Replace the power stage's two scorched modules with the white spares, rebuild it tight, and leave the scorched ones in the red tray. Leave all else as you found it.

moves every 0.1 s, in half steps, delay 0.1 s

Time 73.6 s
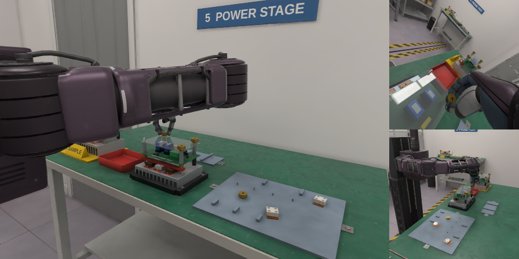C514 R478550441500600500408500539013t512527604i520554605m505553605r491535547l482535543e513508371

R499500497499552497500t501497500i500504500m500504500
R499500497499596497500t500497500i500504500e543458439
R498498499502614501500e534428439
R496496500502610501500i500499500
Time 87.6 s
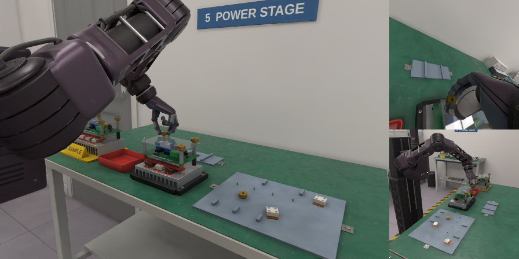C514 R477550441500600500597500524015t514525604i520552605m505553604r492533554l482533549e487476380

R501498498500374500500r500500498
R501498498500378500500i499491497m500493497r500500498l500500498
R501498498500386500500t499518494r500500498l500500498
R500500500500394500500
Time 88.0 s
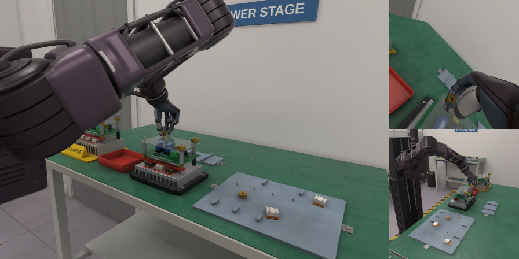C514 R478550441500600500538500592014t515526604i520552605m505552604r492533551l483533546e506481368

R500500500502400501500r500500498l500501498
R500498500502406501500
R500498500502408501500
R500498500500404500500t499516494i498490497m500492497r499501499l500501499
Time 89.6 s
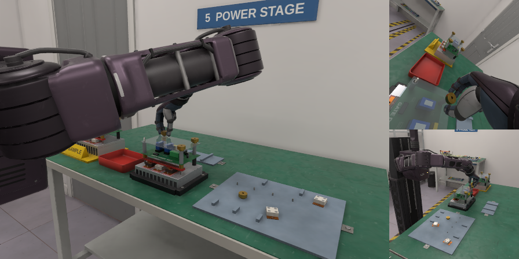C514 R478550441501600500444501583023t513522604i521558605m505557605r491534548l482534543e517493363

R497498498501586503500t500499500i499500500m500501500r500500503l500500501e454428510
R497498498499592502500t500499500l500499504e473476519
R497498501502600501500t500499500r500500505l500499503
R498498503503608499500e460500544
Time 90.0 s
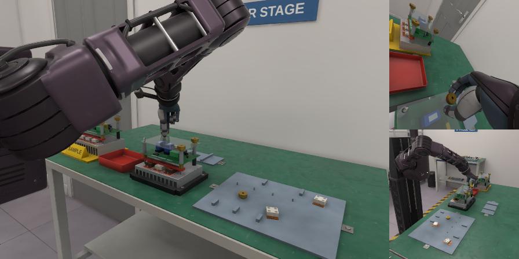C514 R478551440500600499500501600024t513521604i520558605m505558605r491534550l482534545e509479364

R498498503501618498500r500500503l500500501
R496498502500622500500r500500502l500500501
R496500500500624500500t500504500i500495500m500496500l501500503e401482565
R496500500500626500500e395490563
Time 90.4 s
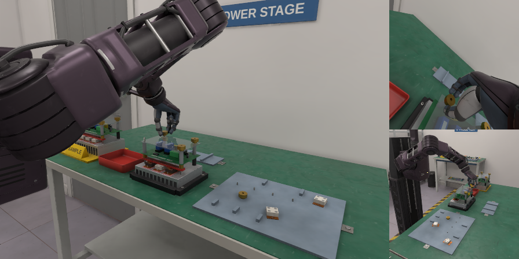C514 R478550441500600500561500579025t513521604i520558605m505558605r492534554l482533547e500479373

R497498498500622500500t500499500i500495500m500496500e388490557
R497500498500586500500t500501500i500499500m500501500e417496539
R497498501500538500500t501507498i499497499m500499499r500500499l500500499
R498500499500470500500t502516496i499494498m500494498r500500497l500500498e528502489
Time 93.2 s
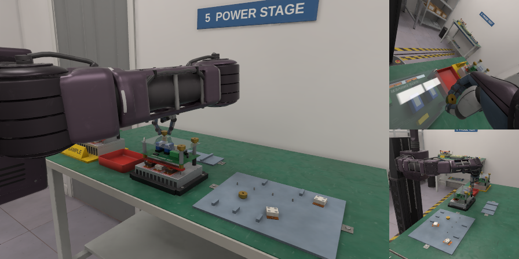C514 R478550441500600501402500521016t511525604i520554605m505553605r492536547l482535543e511507373

R498498499500608500500i500503500
R497498498502612501500i500502500e521416449
R496498500502604501500
R496498500502594501500r500500502l500500501e468388488
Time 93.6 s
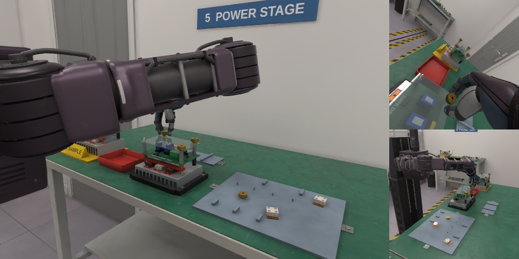C514 R478550441501600500426501567023t512522604i519558606m505557605r492535547l482535543e517498364

R496498500502586501500t500499500m500501500r500499505l501498503
R497498498499586502500l500499503e456432511
R497498498499592502500l500499504e475484518
R497498501502600501500i501500500r500500502l500499503
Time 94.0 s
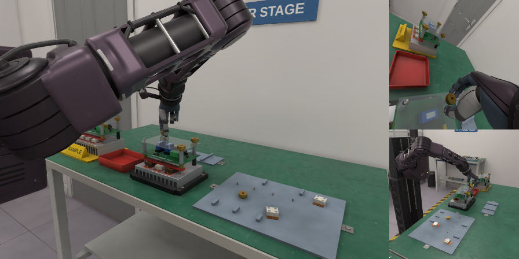C514 R478550440501600499486501599025t512521604i519558605m505558605r492534551l482534546e510479363

R498498503503610499500
R498498503503618499500r500500502l501499502e440496558
R496498502500624500500
R497500501500624500500t501504501i500494500m500496501r500500502l500500501e403486566
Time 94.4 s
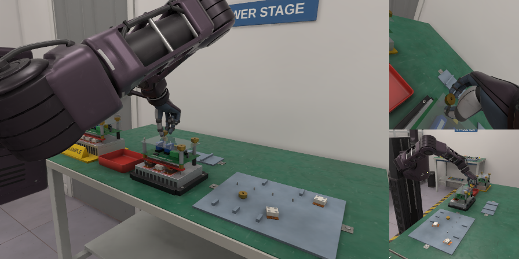C514 R478550441500600500554500584025t512521604i520558605m505558605r492534554l482533549e503479371

R496500500500624500500e393488562
R496498500498618499500t500502500i500494500m500495500e387488554
R496498500500582500500t502505498i499499499m500499499e419496536
R497498501500532500500t502511497i499497498m500497498r500500499l500500499
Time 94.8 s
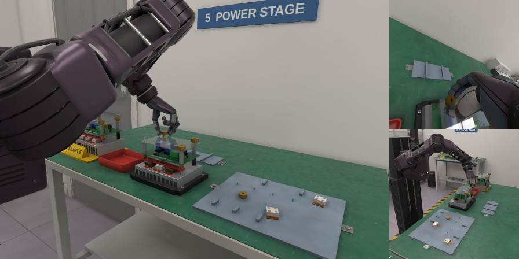C514 R478550441500600500598500518019t512522605i520553606m505554606r492534555l482533550e484477382

R499500497500464500500t502517494i499493497m500494497r500500497l501500498e534500485
R501498498500412500500t502516495
R501498498500382500500t501516495i499492498r500500498l501500498
R499498497500376500500t501518494m500494498r500500498l501500498e611516438
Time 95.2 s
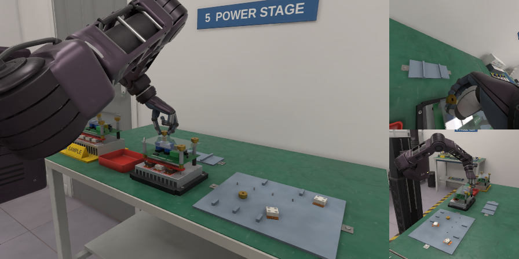C514 R477550441500600500596500528014t513525604i520552604m505552604r492534553l482533548e485476381

R498498499500374500500r500500498e620540434
R501498498500374500500t500519494i498490497m500492497r500500498l500500498
R501498498500382500500r500500498l500500498
R500500500500390500500r500500498e556528452
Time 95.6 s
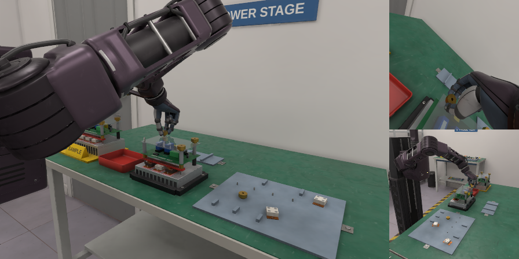C514 R478550441500600500544500590014t513526604i520552605m505552604r492534551l483533546e506481369

R500500500500398500500
R500498500502404501500t499516494r500501498l500501499
R500500500502408501500t499514495i498491497m499493497
R500500500502406501500t500513496m499493497l500501499
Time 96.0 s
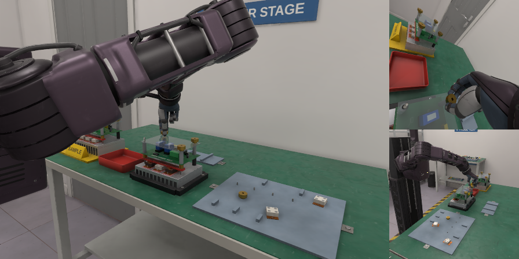C514 R478550441501600499484501599013t513527604i521552605m506553605r492533549l483533545e515487362

R500500500500402500500t500512496i498492497r499501499
R500500500500394500500l500501499
R500500500500384500500t500513496i498491497
R498498499501398503500t501515495i498490497m500492497r500501499e454532561
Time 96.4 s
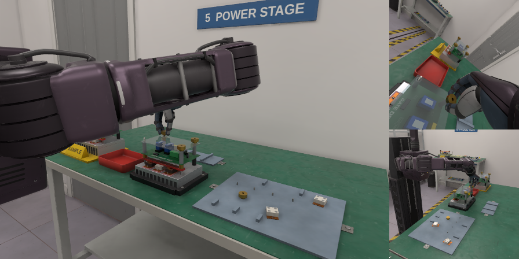C514 R478550441501600499422501563014t512527604i520553605m505553605r491535547l482534543e517503365

R498496499501440503500t501516494i498489496m500491496
R498494499502478501500t501517494
hold
R500496500i498490497
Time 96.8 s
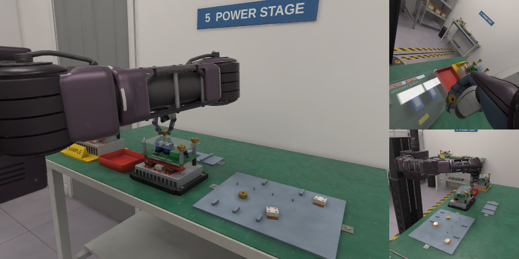C514 R478550441500600500402500522013t511527604i520552605m505553605r492536547l482535543e511507373

hold
hold
hold
R498482499t502515495e498482499
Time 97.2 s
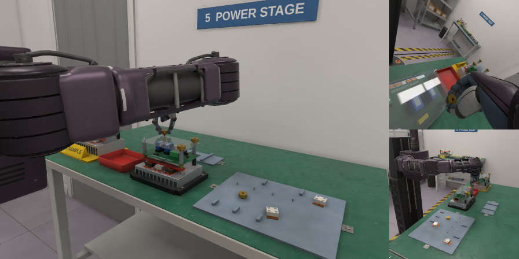C514 R478550441500600500402500521013t511527604i520552605m505553605r492536547l482535543e511507373

R498468499i499491497m500492497
R498464499t501513496
R499474497m500493497
R514486492498506499500i498492497
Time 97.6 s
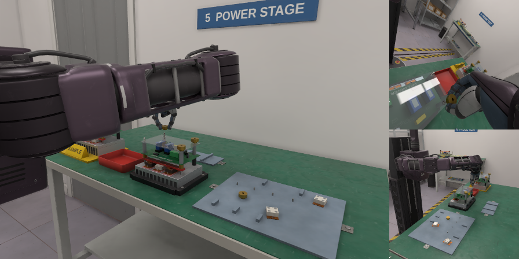C514 R478546441500600501402500521013t511526604i520552605m505553605r492536547l482535543e511503373

R534494485500514500500t502513496i498493498
R558498476500524500500
R578500470500532500500
R593502464500540500500e548496431
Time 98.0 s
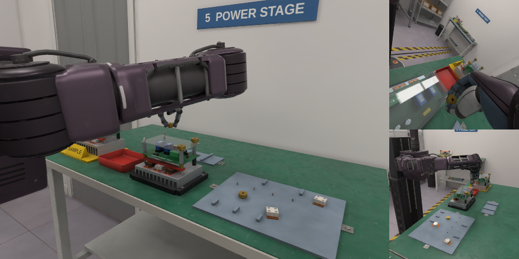C514 R482543439500600501404500527014t511526604i520552605m505553605r492536547l482535543e515503368

R600504461500544500500e545492427
R600514461500548500500
R597526462500552500500
R591544463500552500500
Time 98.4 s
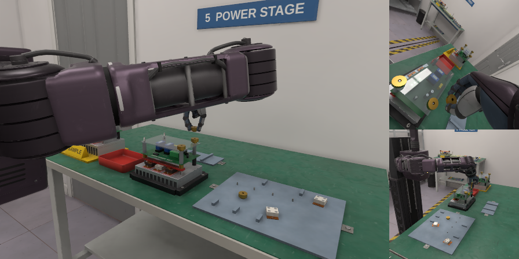C514 R504545431500600500417500556014t511526604i520552605m505552605r492536547l482535543e524502354

R586558465500552500500
R582568467498552499500e520520442
R578570470498550499500
R572568473501544498500
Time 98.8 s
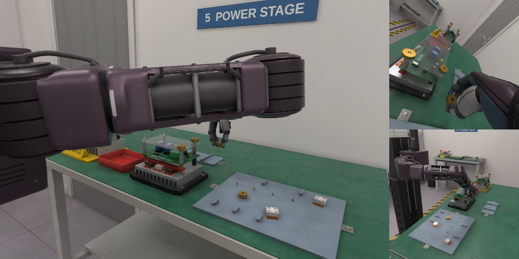C514 R521556424500600500442500581014t511526604i520552605m505552605r492536547l482535543e529507341

R564568475501538498500
R549560480501532498500
R534554485500524500500
R518544492500514500500
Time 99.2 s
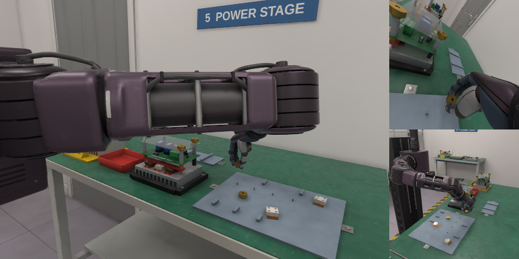C514 R535569420500600500466500594014t511526604i520552605m505552605r492536547l482535543e531512335

R506536497t501509497i499494498m500495498
R498522499t500503499i500498499m500498499
R497510501t500499500i500501500m500501500
Rt500498500i500504500m500503500
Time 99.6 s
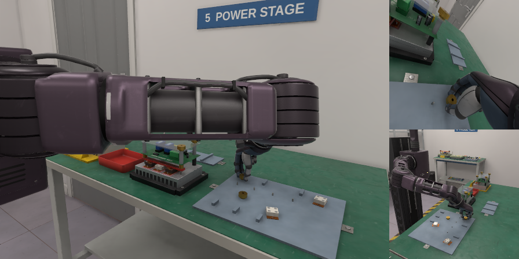C514 R537576419500600500472500596015t511525604i520552605m505552605r492536547l482535543e531515335

Rt500496500i500505500m500505500
Rt501494500i499508500m500508500r500500503l500500502
Ri500505500m500505500r500499503l500499503
R497498498t501498500r500498506l500498505
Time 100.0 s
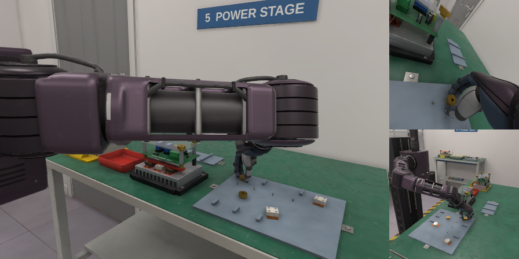C514 R537577419500600500472500596022t511522604i520556605m505557605r492536547l482535543e531516335

Rr500500504l500499503
Rr500500503l500500503
R497488501500502500500r500500502e501486498
R497472501
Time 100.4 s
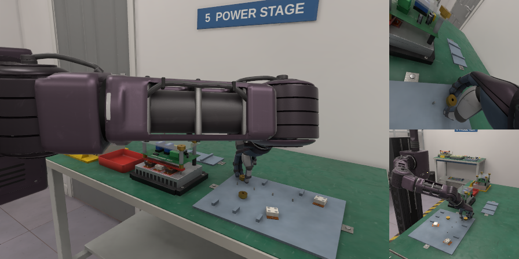C514 R537577418500600500472500596029t512519604i520560605m505561605r492535553l482533548e531516335

R487456502500512500500r500500502l501500501
R473444503500526500500r500500501
R455436506498544499500
R442432508498556499500l500499501
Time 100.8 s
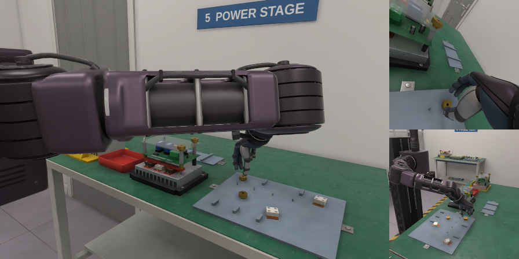C514 R536571419500600500477500597029t512519604i520560605m505561605r492534555l482533549e532509333

R429430509500566500500e489430503
R425428509500574500500e486442515
R426428512502576501500e481446533
R429432514503574499500
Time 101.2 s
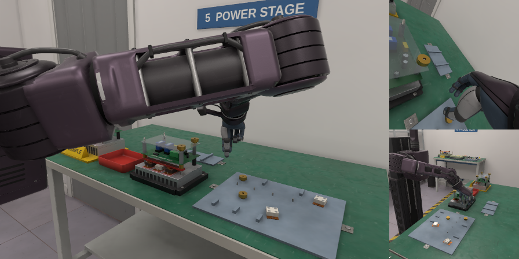C514 R523557420500600499521501598029t512519604i520560605m505561605r492534555l482532550e530496333

R432444513502564501500
R436458511502554501500e465452556
R442474508500542500500e464456553
R452490506500530500500e466466545
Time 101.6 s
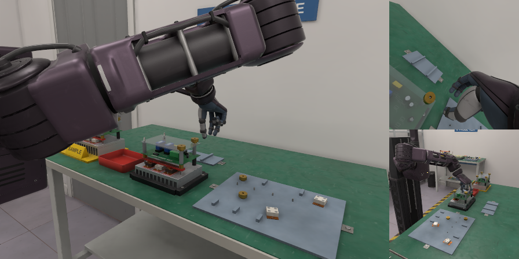C514 R510545423500600501561499579029t512519604i520560605m505561605r492534555l482532550e524486343

R464498506499520502500e472474535
R480500502499510502500
hold
hold
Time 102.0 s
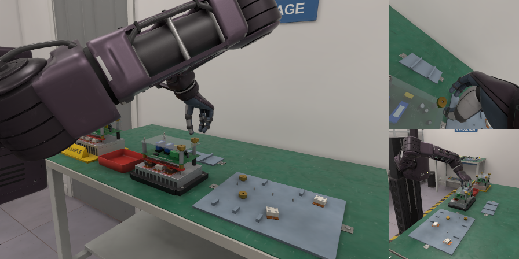C514 R503544424500600500572500569029t512519604i520560605m505561605r492534555l482532550e518480350

hold
hold
R492512505
R490526508
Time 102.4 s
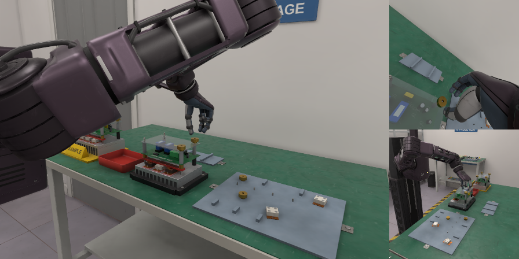C514 R503544423500600500573500569029t512519604i520560605m505561605r492534555l482532550e518480350

R491534507
R495530504
R496518500
hold
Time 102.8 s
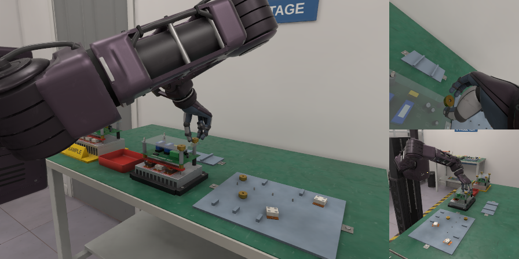C514 R502550425500600500573500569029t512519604i520560605m505561605r492534555l482532550e518483353

hold
Rt501505500i500495500m501495500
Rm501491500
Ri500495500m500496500
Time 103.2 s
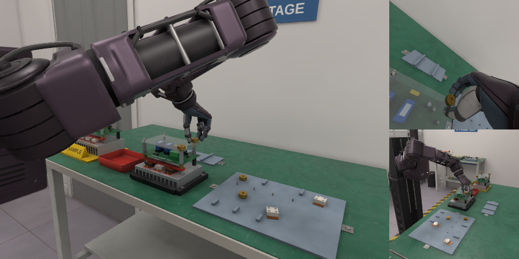C514 R502551425500600500573500569024t512521604i520558605m505558605r492534555l482532550e519484353

Rt500504500i500495500m500496500
hold
Rt500499500i499500500m500501500
Rt501507498i499497499m500498499l500501499
R497500501t501515495i498493497m499494497r500500497l501500498
R497500501500492500500t501517494i499492497m499492497l501500498
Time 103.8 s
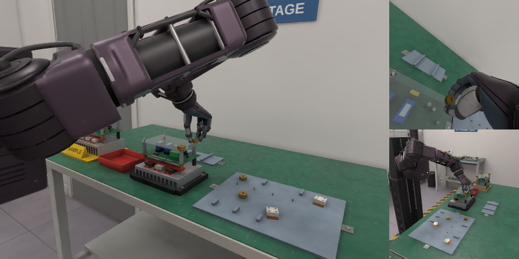C514 R502550425500600500573500569017t513524604i520554605m505554605r492534555l482533550e519484353

R499500502500454500500t501512496i499494498m500495498l501500498
R500498500500414500500t501513496i499494498m500495498r500500498l501500498e532514442
R498498499500392500500r500500498l500500498
R498500499500392500500t500516495i499493498m500494498r500500498l500500498
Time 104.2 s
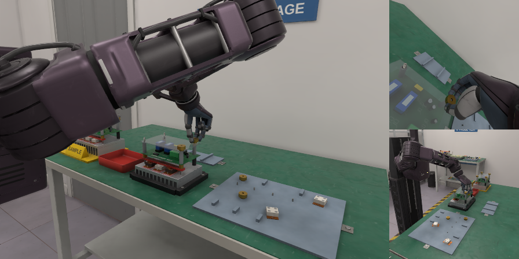C514 R502551425500600500551501586015t514525604i520552605m505552604r492534552l483533547e522485348

R498500499500400500500t500517494i499491497m500493497r500500498l500500498
R497498501503404499500t500518494i499490497m500492497r500500498
R499498502502408501500r500500498l500501498
R499500502500404500500r500501498
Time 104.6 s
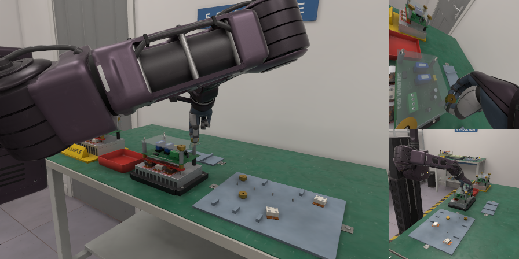C514 R502551425501600499485501599014t514526604i520553605m505553604r492534550l482533545e526490341

R497500501500398500500
R497500501500388500500
R497500501500384500500
R496498500502406501500e476526565
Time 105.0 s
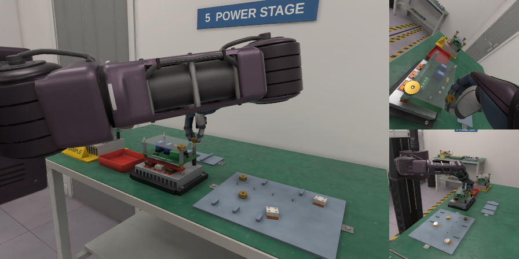C514 R502551425500600500433501574013t513527604i521553605m505552604r492535548l482534544e528503346

R497498498502450501500t500517494r499501499l500501499
R497498498500484500500
hold
hold
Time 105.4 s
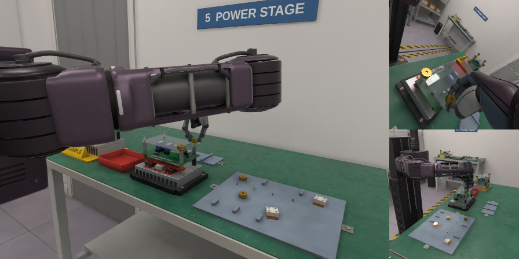C514 R502550425499600501405499532013t512527604i521552605m505552605r491535547l482535543e524506354

R497500498499498497500t500510497i498494498m500495498
R497500498499504497500t500503499i500498499m500499499
R498500499499542497500t500499500i500501500m500501500
R498500499500586500500t500497500i500504500m500503500e524474435
